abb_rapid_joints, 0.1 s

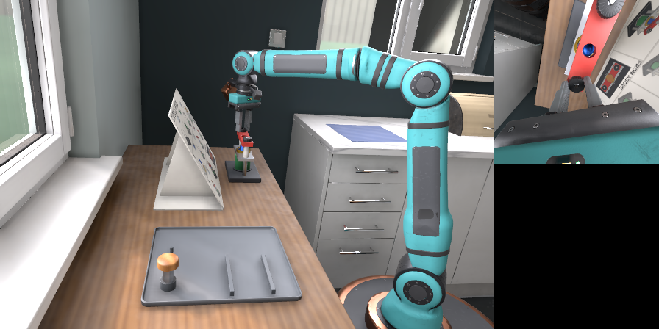R joints 39 7 89 0 84 20, 581 -418 152, 0 0 -100, 85 52 0, 28. Camera 784 800 473, -17 -92 -35, -98 16 8
MoveAbsJ [38.8,6.6,88.7,0.1,84.4,19.7], vmax, fine, tool0;
g_MoveTo 28.0;

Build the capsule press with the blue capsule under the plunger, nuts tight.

MoveAbsJ [38.8,6.6,88.8,0.1,84.4,20.6], vmax, fine, tool0;
g_MoveTo 0.0;
